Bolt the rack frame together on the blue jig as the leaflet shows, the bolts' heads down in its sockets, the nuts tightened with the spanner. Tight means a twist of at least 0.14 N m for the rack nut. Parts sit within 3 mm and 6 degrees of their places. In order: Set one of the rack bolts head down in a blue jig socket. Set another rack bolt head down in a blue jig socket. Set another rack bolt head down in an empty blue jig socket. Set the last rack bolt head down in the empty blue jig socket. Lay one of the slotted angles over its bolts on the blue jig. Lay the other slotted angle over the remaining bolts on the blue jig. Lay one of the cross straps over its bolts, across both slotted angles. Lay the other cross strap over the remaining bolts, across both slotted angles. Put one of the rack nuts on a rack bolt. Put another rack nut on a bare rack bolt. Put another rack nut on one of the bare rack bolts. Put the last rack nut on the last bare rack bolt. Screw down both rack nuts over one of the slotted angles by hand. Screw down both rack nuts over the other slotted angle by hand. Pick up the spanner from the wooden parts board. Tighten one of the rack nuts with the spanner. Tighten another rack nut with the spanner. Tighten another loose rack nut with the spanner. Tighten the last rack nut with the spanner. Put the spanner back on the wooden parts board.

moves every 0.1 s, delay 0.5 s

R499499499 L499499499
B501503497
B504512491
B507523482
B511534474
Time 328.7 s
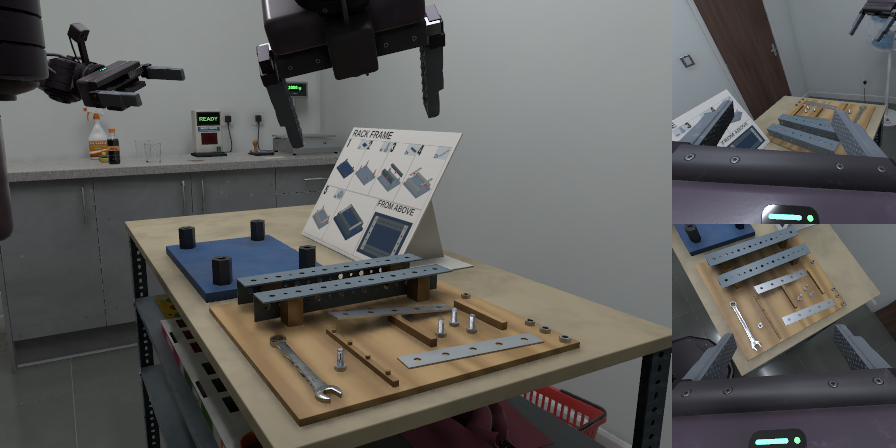C511 R508500376518573566598478498110e454479274 L430486492592507461461538416110e310512474

B514543467
B517550461
B519555457
B520558455
B520558455
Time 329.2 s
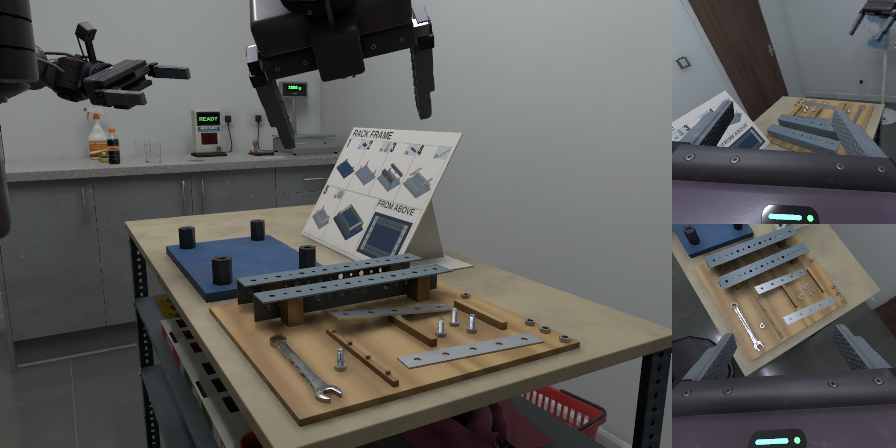C511 R504500377521573565597479493110e445478279 L432486497590507456457538418110e311512486

B519555456
B518551459
B515545464
B512536471
B509526479
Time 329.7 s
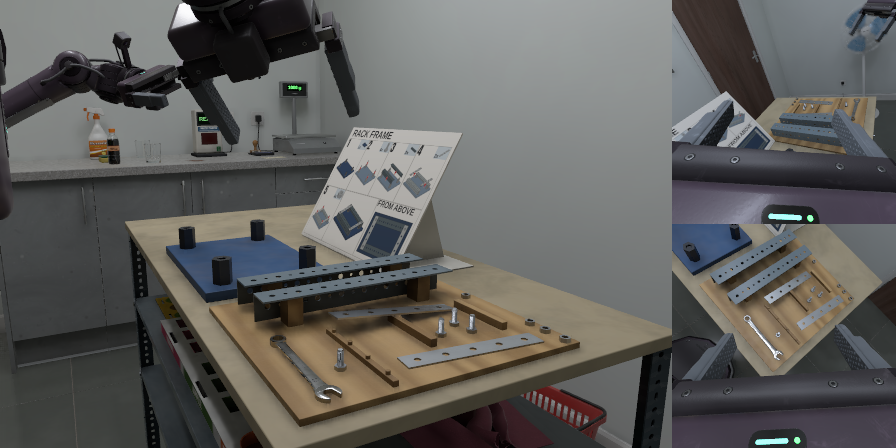C511 R489500388531573560595478477110e415478300 L438486518581507442444537426110e317512527

B505516488
hold
hold
L499499497
hold
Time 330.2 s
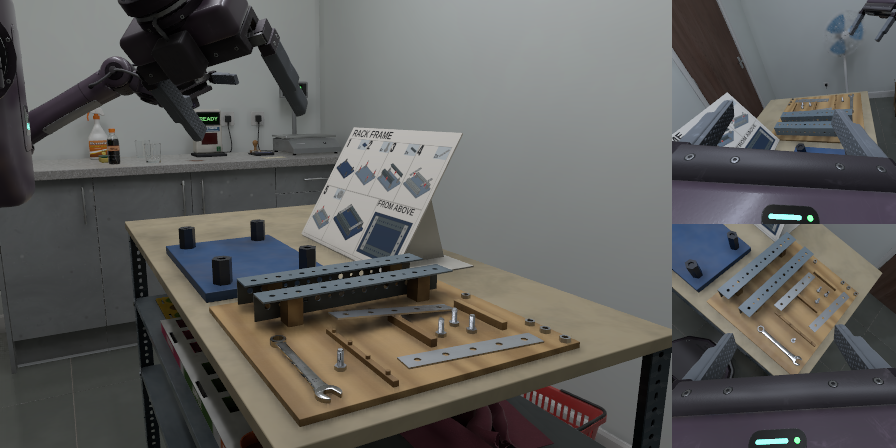C511 R479499398539573556591478465110e394479319 L445486533573507432435537434110e326512556

hold
hold
hold
R499500499
hold
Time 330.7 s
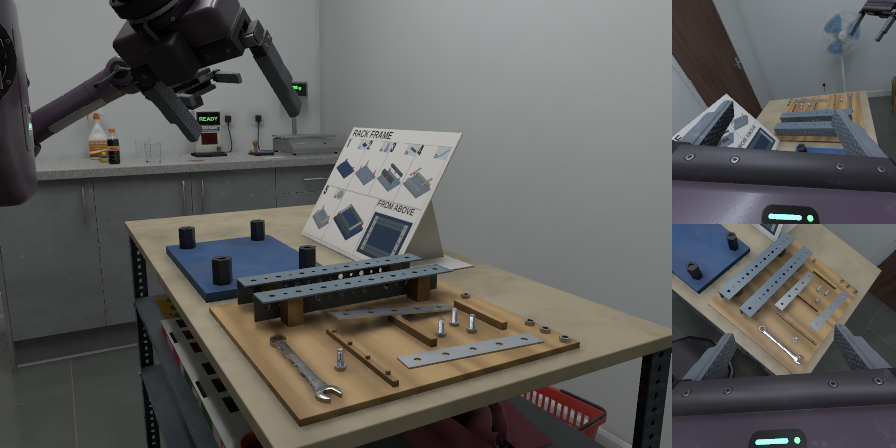C511 R479500397539573556591479464110e393479320 L445486532573507432435538434110e326512557

hold
hold
L500500498500500501500
L501501495501501503500
L502503490503502505500
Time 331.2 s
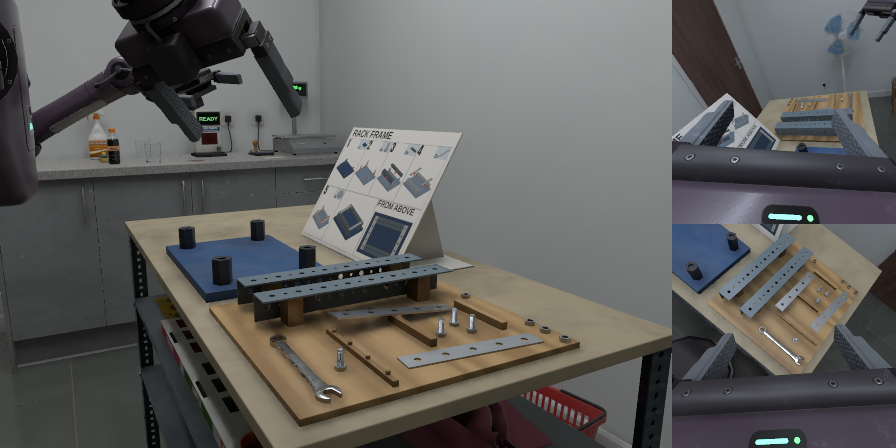C511 R479500397539573556591478464110e393478320 L445486533573507432435538434110e326512557

L503506487504502507500
L504510485504501509500
L503513485505501512500e505477510
L501516488507500514500e505471511
L499519493508497516500
L495523499508494517500
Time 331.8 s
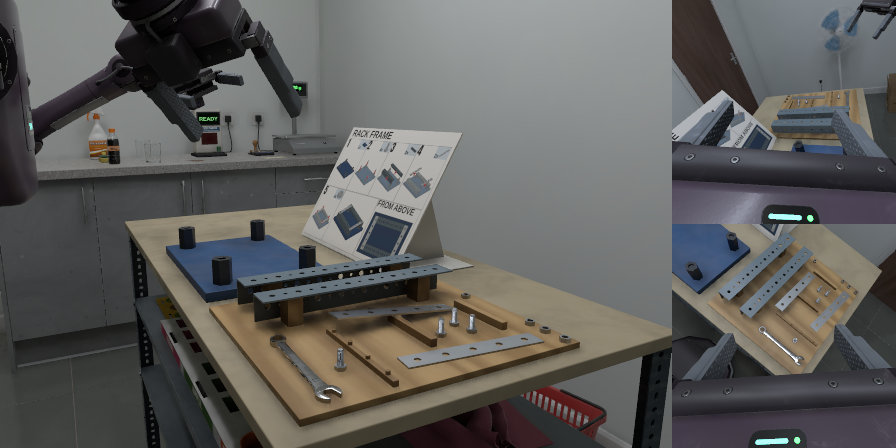C511 R479500398539573556591478464110e393478320 L446488530571513431431535437110e327507560

L491525507509491518500
L487526516509488518500e489457498
L482525526508484518500e483457494
L476524533508481517500e480460488
L470520542507477515500e474465482
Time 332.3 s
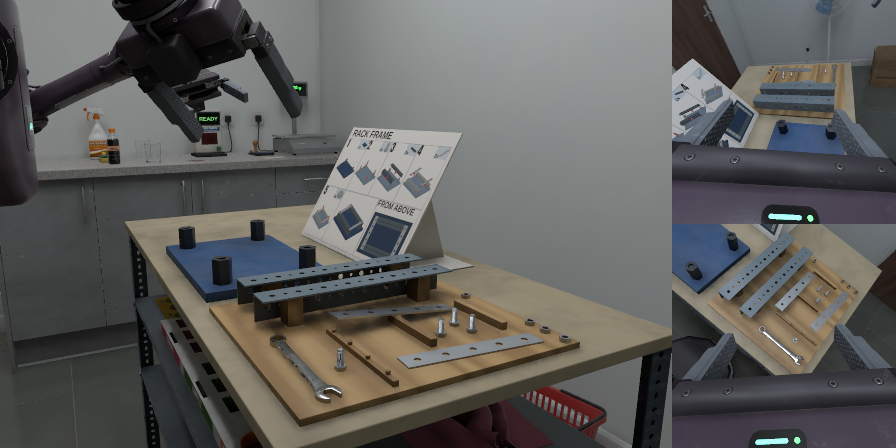C511 R479500398539573556591479464110e393478320 L448497524565539435425524439110e328491565

L465518544505475514500e473471479
L461514546504474512500e473476476
L459512544502473509500e472484474
L458509540500473506500e471490472
L458508535499474504500e472494471
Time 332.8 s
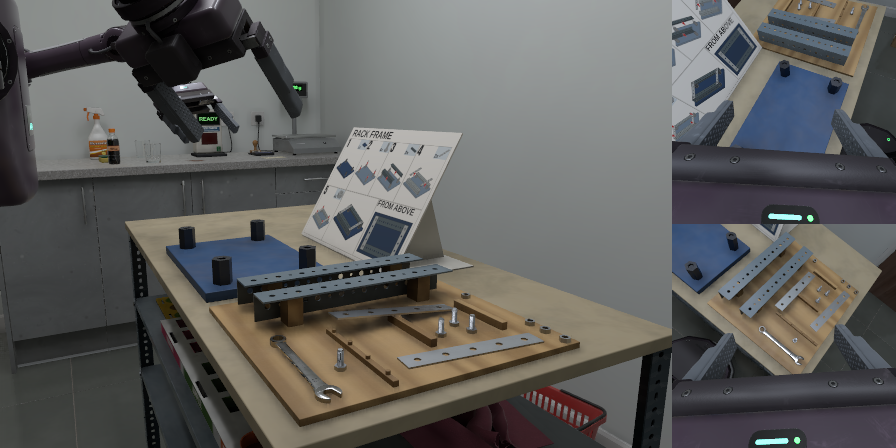C511 R479500398539573556591479464110e393478320 L439511538562569463440511421110e318469560

L460507529498476503500e476498473
L463506523498479502500e479501475
L468506517497482501500e482503478
L474505512497485499500e487505481
L480504508498488499500e490505485
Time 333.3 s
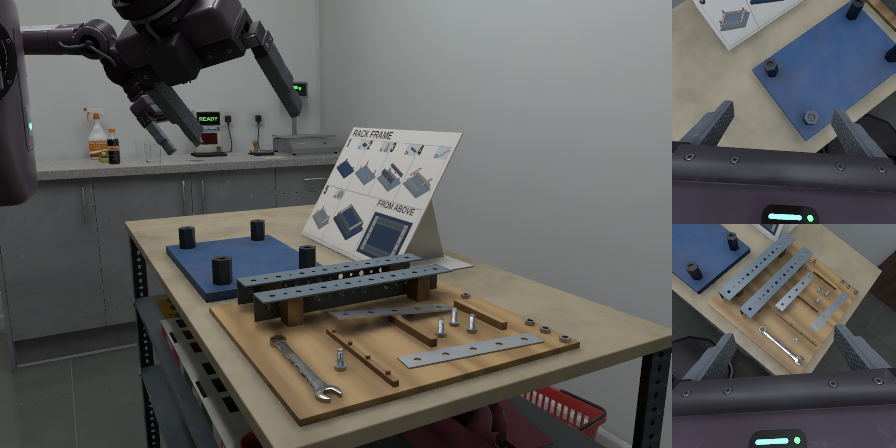C511 R479500398539573556591479464110e394479320 L417518562559581497485507401110e302460544

L486503505498492500500
L493502502499496500500
L498500501
hold
hold
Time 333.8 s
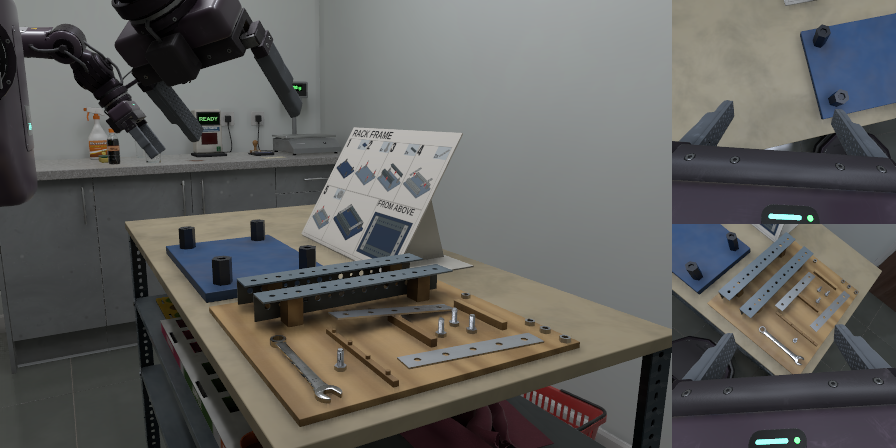C511 R479500398539573556591479464110e394478320 L400521573556582513521501402110e292462533

hold
hold
hold
L499499499
hold
L499499499
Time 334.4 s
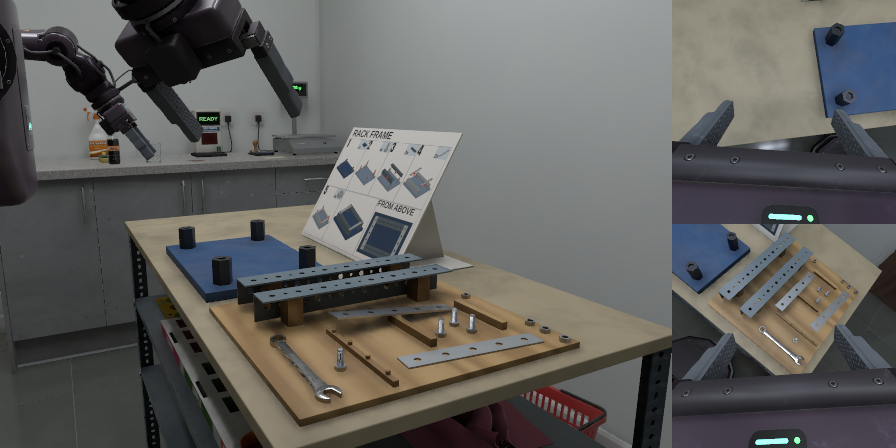C511 R479500398539573556591478464110e394478320 L397522574555582515526500404110e291462531

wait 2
R507502502500501500460
R516506504500502501460
R529512508501504501460
R541517513501507501500
R549522517501509502500
R550526521501510502460
R541533524502512502460
R531538526502515503460
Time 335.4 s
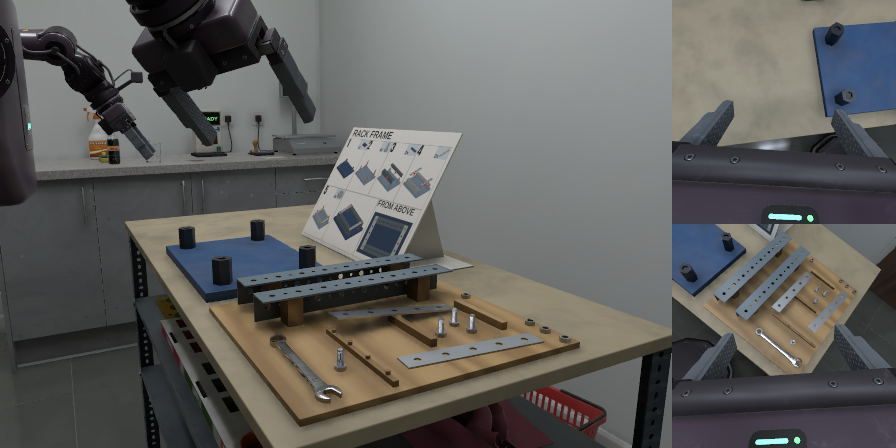C511 R486503400540573555590480461110e401476319 L397522574555582515526500403110e291462531

R525542527503517503465
R524544528503518503500
R530542528503517503500
R539539528504516502500
R543536527504516502500
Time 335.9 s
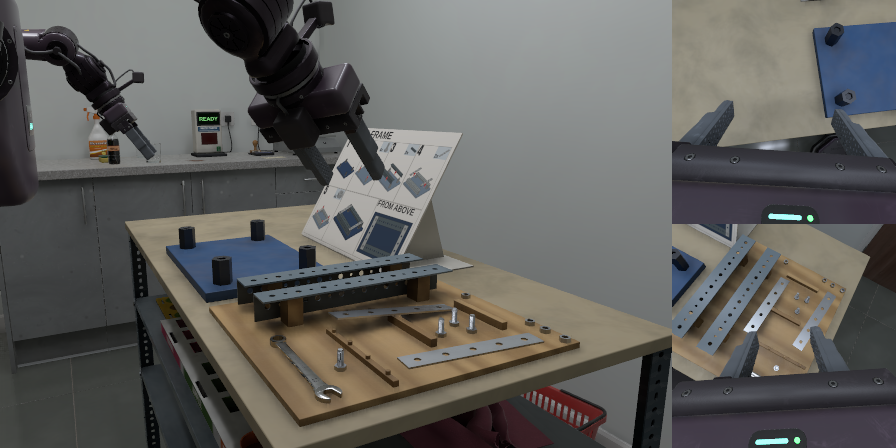C511 R510520412546575548581486443043e429476323 L398522574555582515526500403110e291462531

R543532526503516502500e540520537
R538529523503514501500
R531526518503511500500
R519523511502507500500
R510516506501504500500
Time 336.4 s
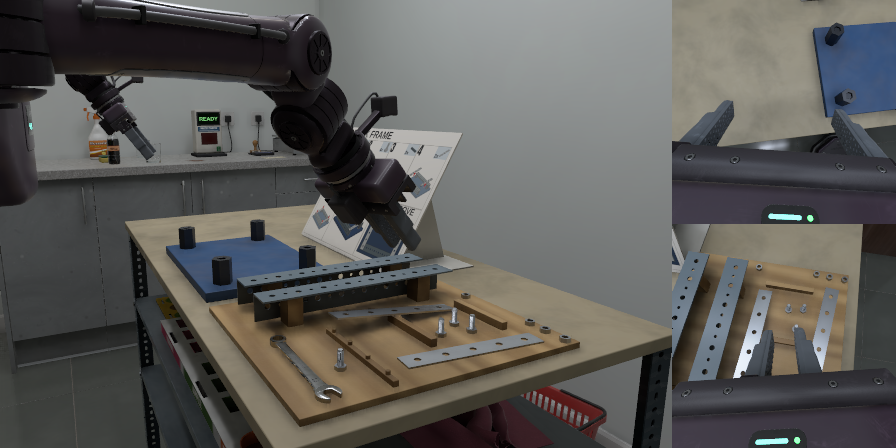C511 R530543427555575537560496420023e453487337 L398522574555582515526500404110e291462531

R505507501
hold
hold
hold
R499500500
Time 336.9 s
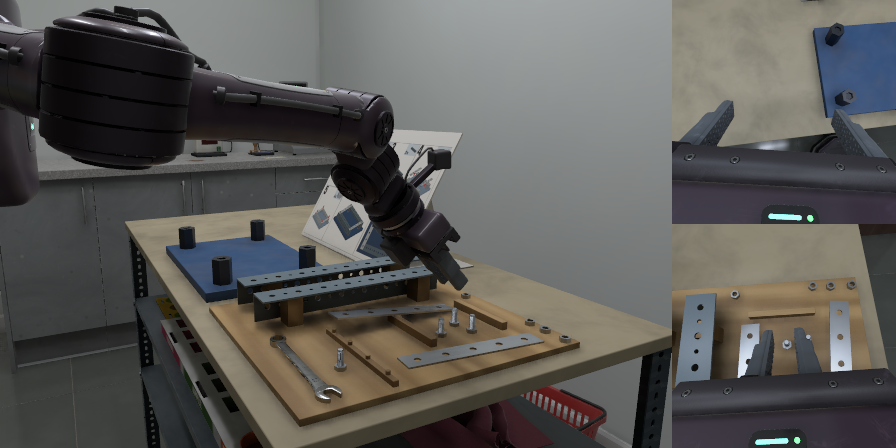C511 R545557436559575529545500411023e464494351 L397522574555582515526500403110e291462531

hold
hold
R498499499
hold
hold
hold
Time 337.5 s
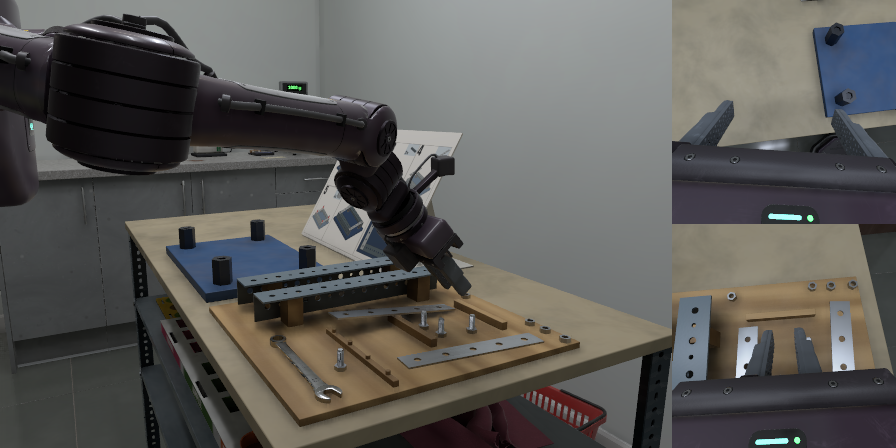C511 R545558436559575529544500410023e464494351 L397522574555582515526500403110e291462531

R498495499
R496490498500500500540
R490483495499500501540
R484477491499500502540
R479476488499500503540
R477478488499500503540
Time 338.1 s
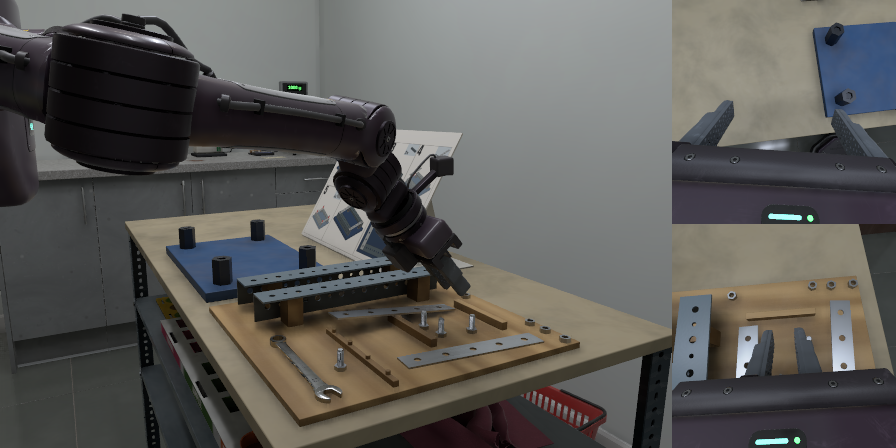C511 R544557436559575529544500410023e464494351 L397522574555582515526500403110e291462531

R482484491499500502540
R489490494499500502533
R494495497
hold
hold
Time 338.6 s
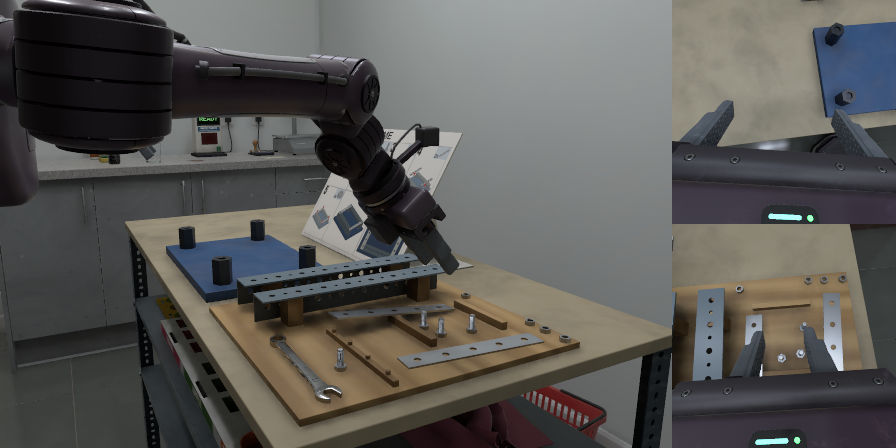C511 R535546431557577528544500410058e461489345 L397522574555582515526500403110e291462531

hold
hold
hold
hold
R500503500500500500460
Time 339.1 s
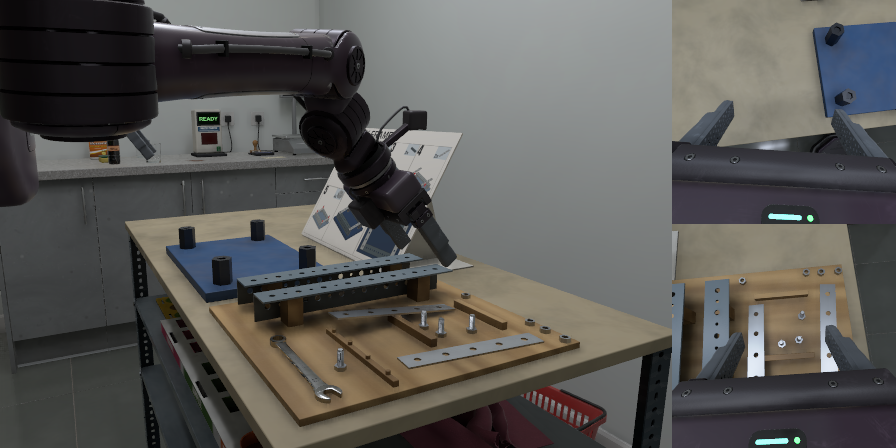C511 R532543430555579527544500410091e460488344 L397522574555582515526500403110e291462531

R500508501500500499460
R500515503501500499460
R500520504501500498500
R501522504
R501521504501500498460
R501516504501500498460
R500510503501499499468
R499504501
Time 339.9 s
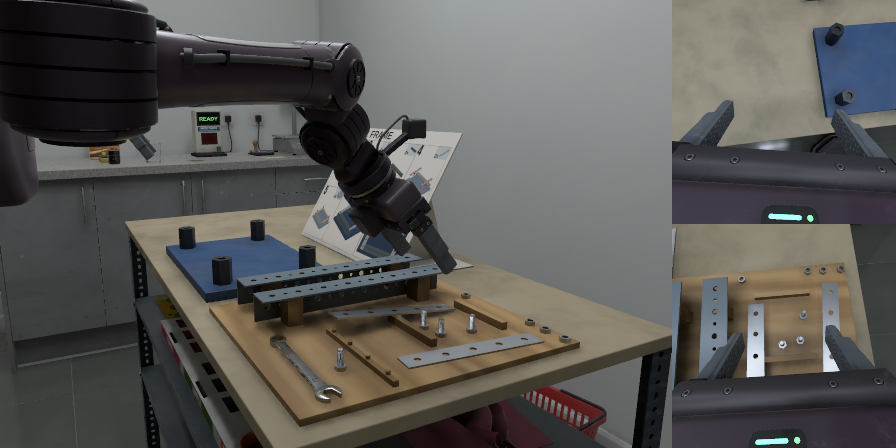C511 R533548431556578528545500410090e460490345 L397522574555582515526500403110e291462531

hold
hold
hold
hold
hold
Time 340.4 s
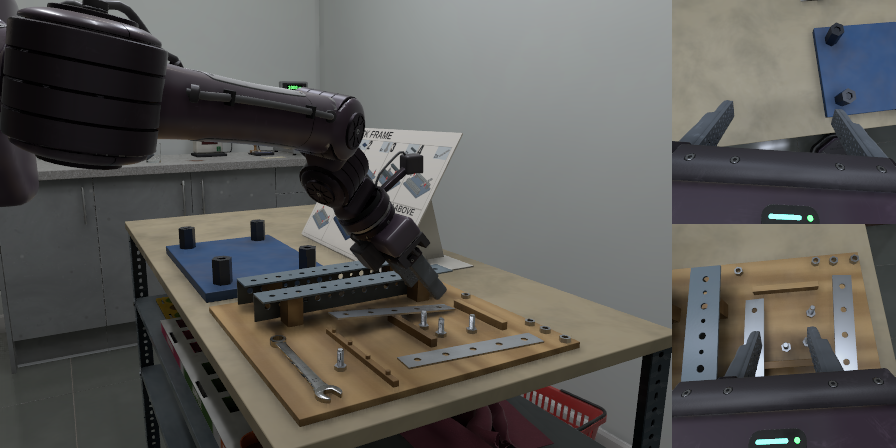C511 R534558433558576529545500411037e460493345 L397522574555582515526500403110e291462531

hold
hold
R499499499
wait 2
R500502499
R500506499
R499512499
R499515499
R499515499
R499512499
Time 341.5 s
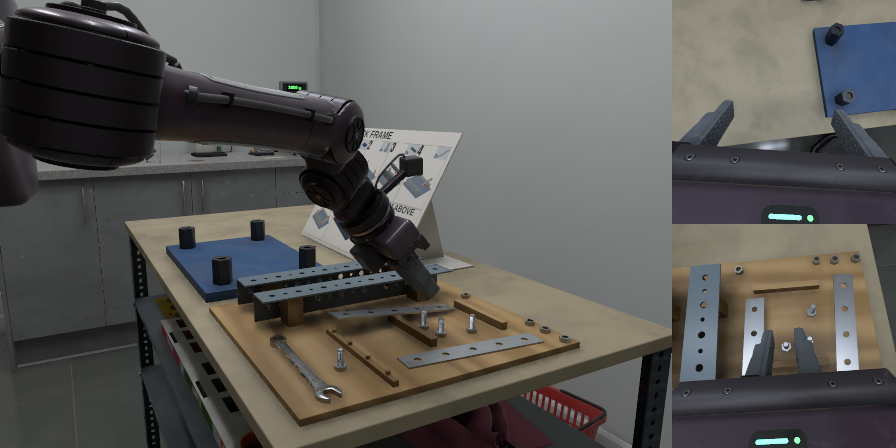C511 R534558433558576529545500411022e460493345 L397522574555582515526500403110e291462531

R499508499
R499505500
hold
hold
R499499499500500500497
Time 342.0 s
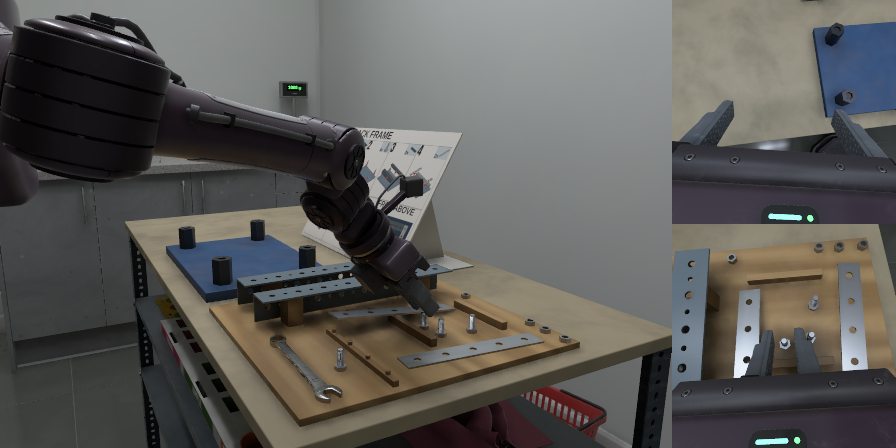C511 R534565433558576529545500411022e460495346 L397522574555582515526500403110e291462531

hold
hold
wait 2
R500499500500500500497
hold
R499499499500500500497
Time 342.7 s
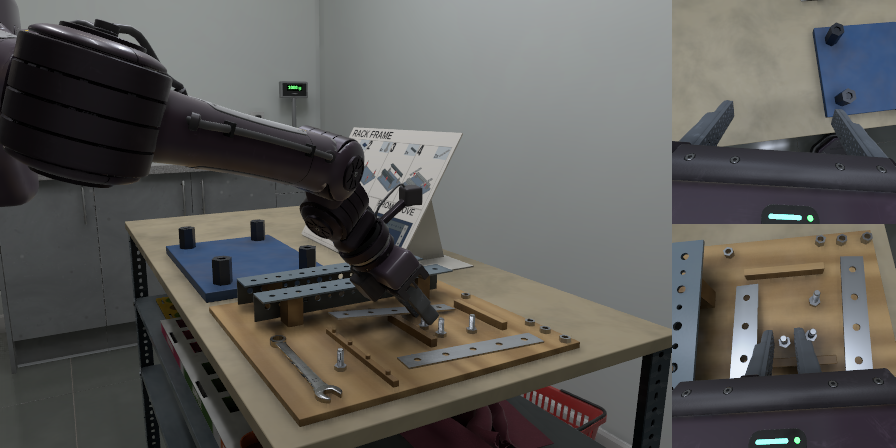C511 R534567433558576529545500411022e460496346 L397522574555582515526500403110e291462531

hold
R499499499500500500497
hold
R500500500500500499497
hold
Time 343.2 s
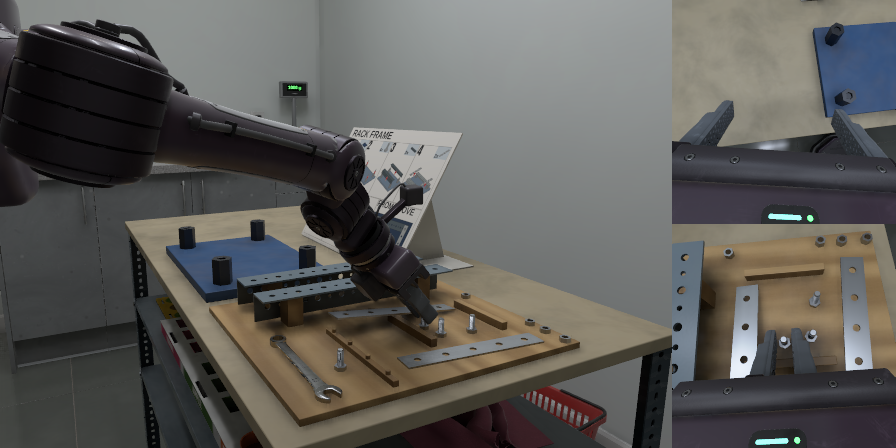C511 R534567433558576529545500411013e460496346 L397522574555582515526500403110e291462531

hold
hold
hold
R499495499
R498489500
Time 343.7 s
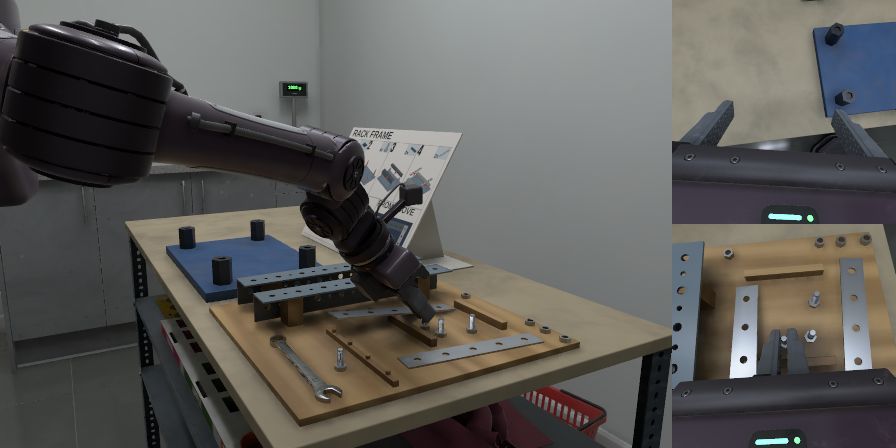C511 R534567433558576529545499411006e460496346 L397522574555582515526500403110e291462531

R497477503
R494468508500498500500
R488462519500496500500e508490507
R481463529500494501500
R474472541500491500497
R469483550500489500500
R466491555500488500500
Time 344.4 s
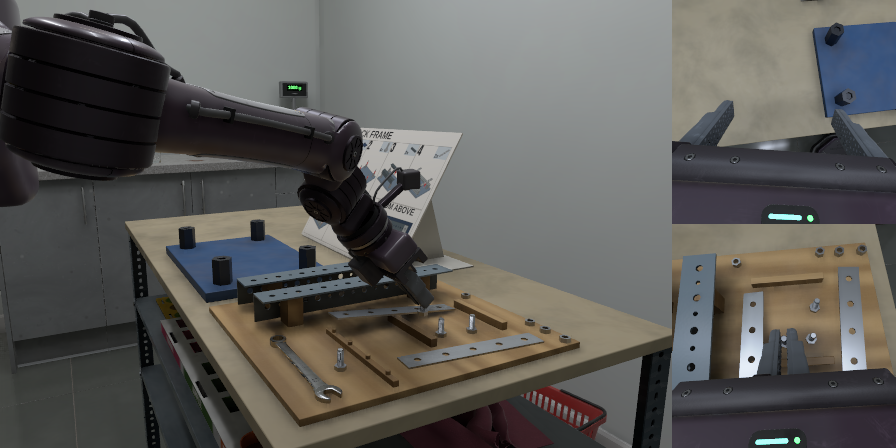C511 R532558435558576530546500411006e460494346 L397522574555582515526500403110e291462531

R464497556500488500500
R463499556500488500507
R463499557500487500500
R463499557500487500500e513504546
R463499556501488500500e510501546
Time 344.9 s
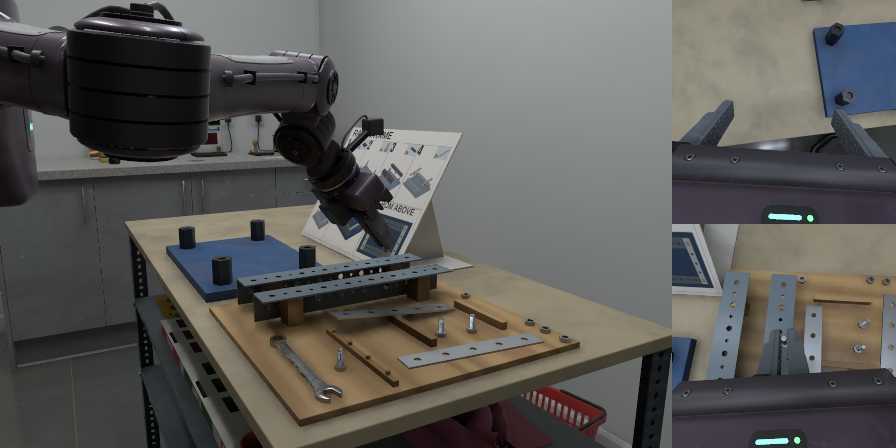C511 R518545459551576540561500421006e469493357 L397522574555582515526500404110e291462531

R463499556501488500500e506504548
R462499556500487500500e503504550
R463499555500487500500
R463499555501487500500
R463499555501487500500
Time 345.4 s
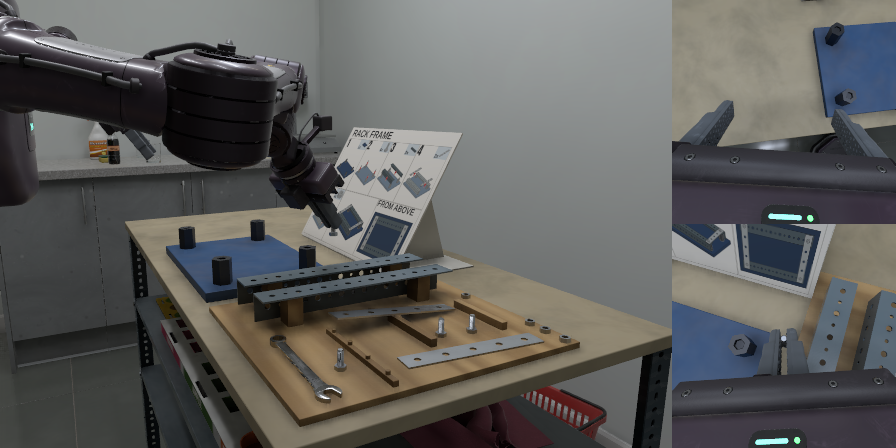C511 R498545492541576550578500438006e477496382 L397522574555582515526500404110e291462531

R463499555501488500500
R463500555501488500500
R464501553501488500500
R469506546501489500500
R474511538501491500500
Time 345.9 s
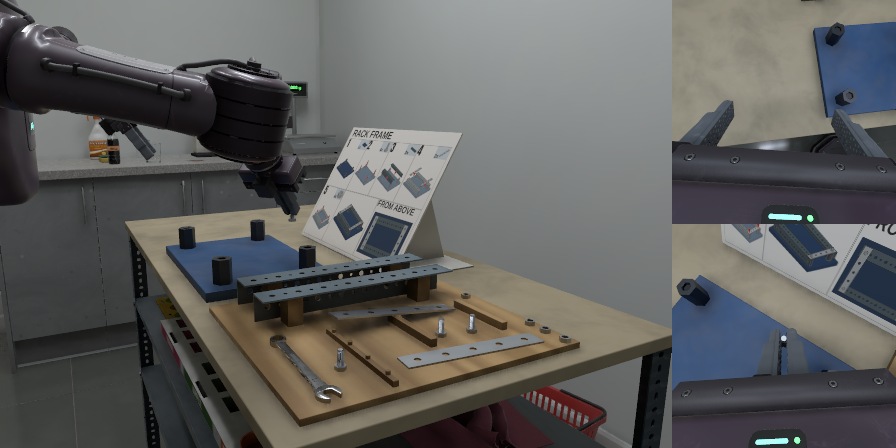C511 R478545524527576559591500459006e476497410 L397522574555582515526500404110e291462531

R483512525501494500500
R491511513501497500500
R497506504
hold
R500499498
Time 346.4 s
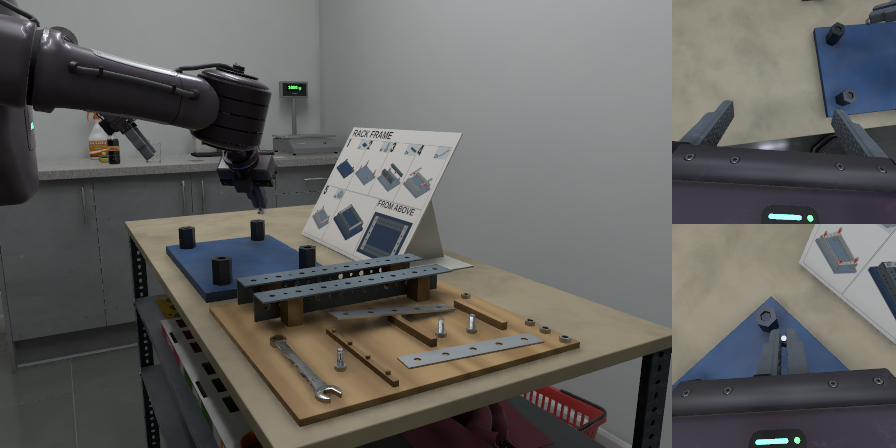C511 R460548552514576563598500479006e466496434 L397522574555582515526500404110e291462531

hold
hold
hold
hold
hold
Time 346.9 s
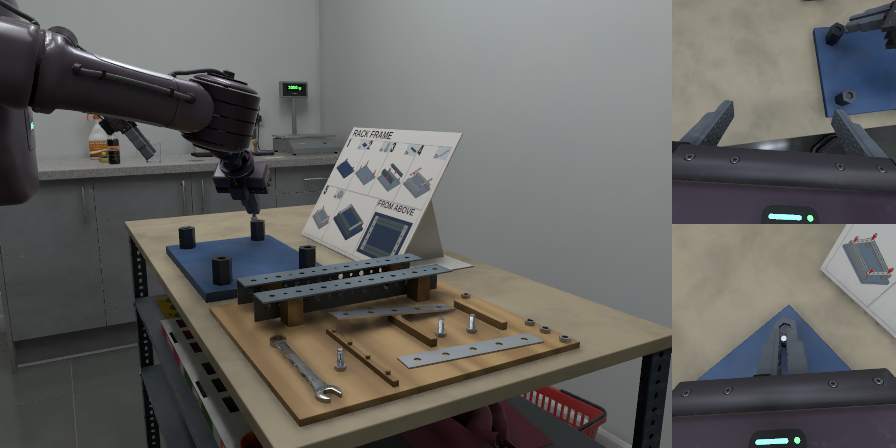C511 R458552556512576564598500482006e464497437 L397522574555582515526500403110e291462531

R500499497
hold
R499499498
hold
R500499500
R500499501
R500499502
R500499503
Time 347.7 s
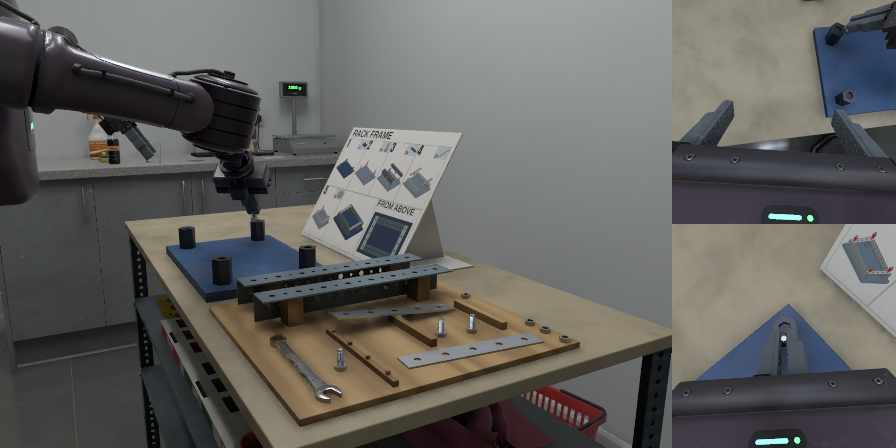C511 R458552556512576564598500482006e464497437 L397522574555582515526500403110e291462531

R501499503
R501500503500500499500
R500500504
R500499504500500500500
R500499504
R501501503
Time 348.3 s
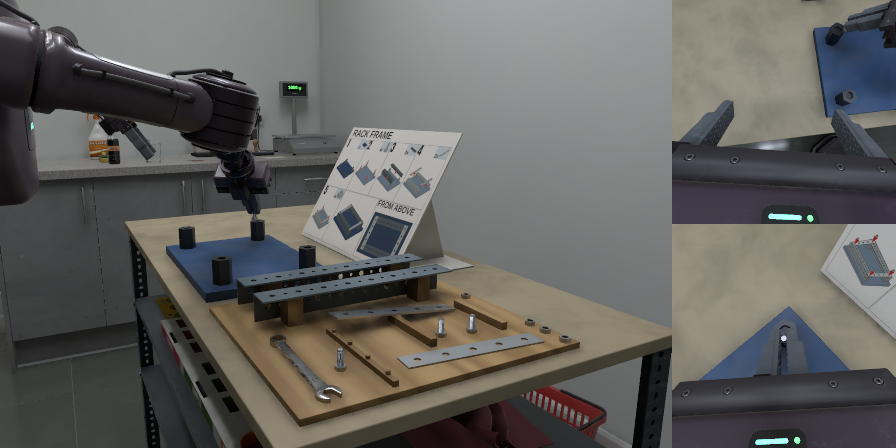C511 R458552558512576564598500482006e463497439 L397522574555582515526500403110e291462531

R500502501
R500503499
R500504498
R499503498
R499502498
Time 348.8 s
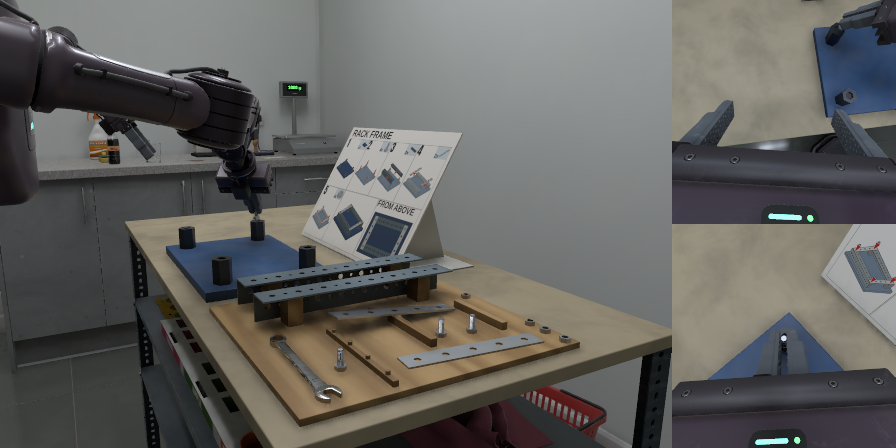C511 R459552561512576564598499482006e461496441 L397522574555582515526500403110e291462531

hold
hold
hold
R499499499500500500516
hold
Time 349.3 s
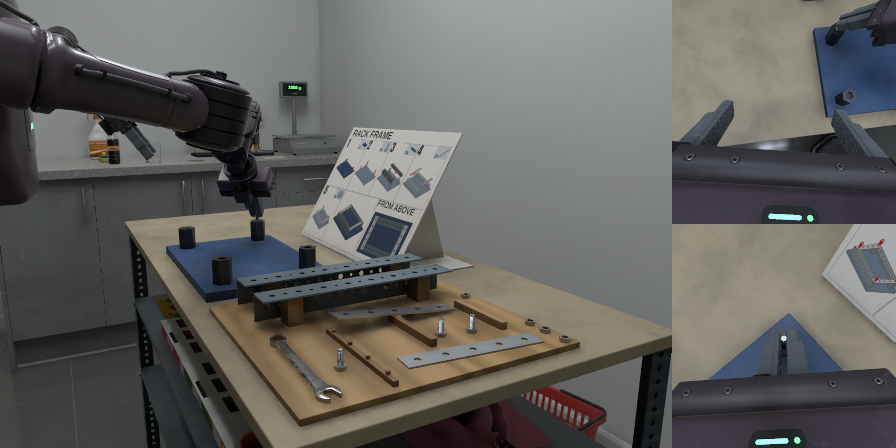C511 R459554561512576564598499482006e461497441 L397522574555582515526500403110e291462531

hold
R500499498
hold
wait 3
R500494498
R501488495
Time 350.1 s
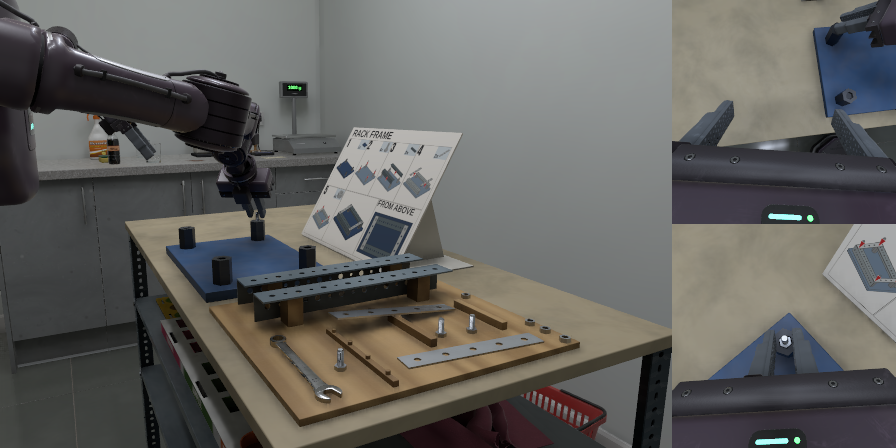C511 R459555561512576564598499482022e461497441 L397522574555582515526500403110e291462531

R504482485500502500500
R507480473499506500500
R512483458499509500500
R516488446499511501500
R519494437499513501500
R520498434499513501500
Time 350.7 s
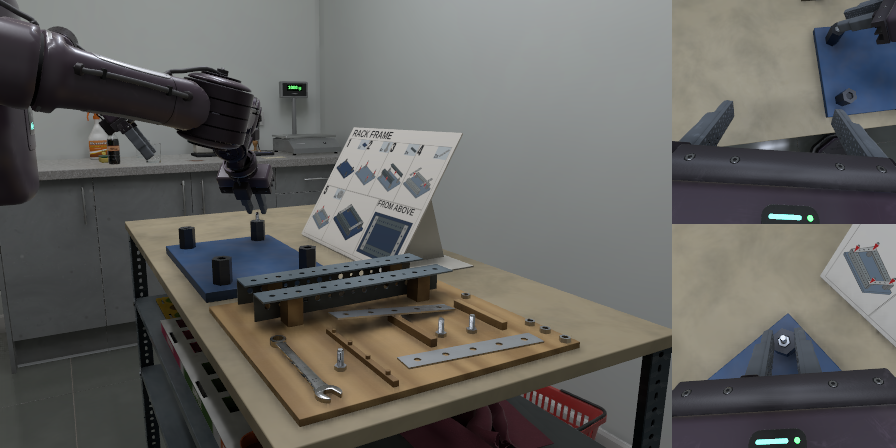C511 R460550558513576564598499481022e463496439 L397522574555582515526500403110e291462531

R520500433498514501500
R520501433498514500500
R520501433498514500500
R520501432498514501500e506493452
R520500432499514501500e505480448
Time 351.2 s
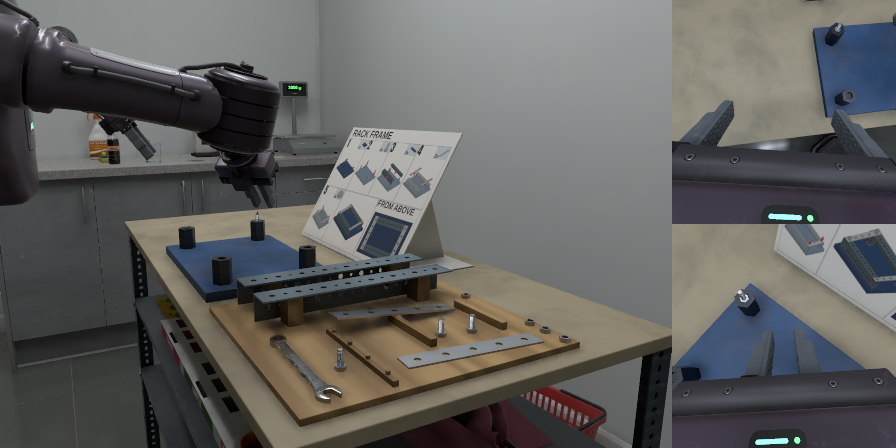C511 R469545529525577559592500460022e474497417 L397522574555582515526500403110e291462531

R521500432499514501500e500475448
R522501433498514502500e494484449
R524501435498514502500e489491448
R529501437499515501500
R533501438499515501500
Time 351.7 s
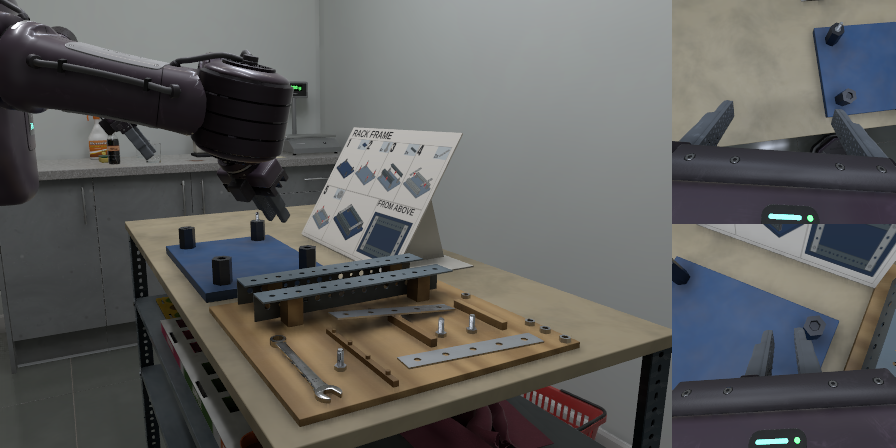C511 R479545492539578548578500438022e478494389 L397522574555582515526500403110e291462531

R534500439499514501500
R533500439499513501500
R529500438499513501500
R525501436499513501500
R516505437500512501500
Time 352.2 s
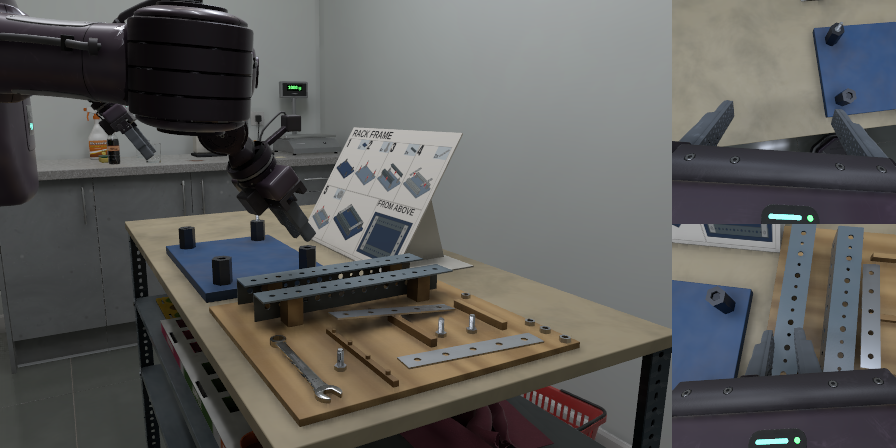C511 R494545457549580535558500419022e470488359 L397522574555582515526500403110e291462531

R506510441500511501500
R496518449499509501500
R489523460500507500500
R489521474500505500500
R492516486
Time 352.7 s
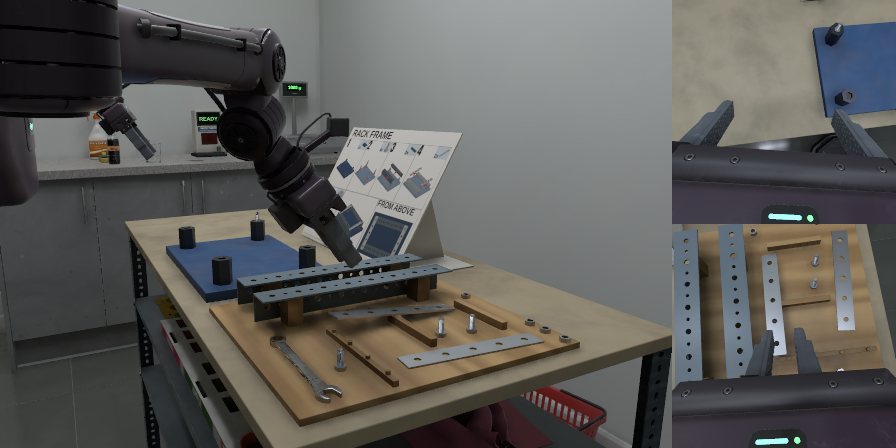C511 R509546422554582521536500407022e451484336 L397522574555582515526500403110e291462531

R495509494
hold
hold
hold
hold
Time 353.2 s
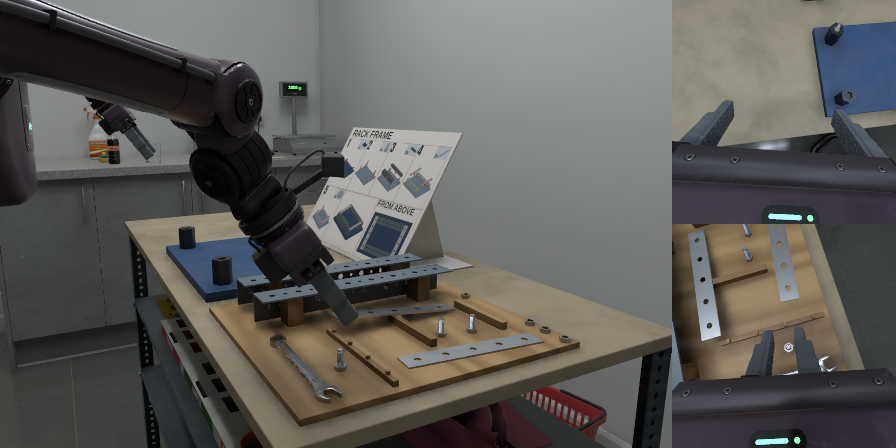C511 R505557403555582514525500403022e436479326 L397522574555582515526500403110e291462531

hold
R499500501
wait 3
R499503500
R499507499
R500512499
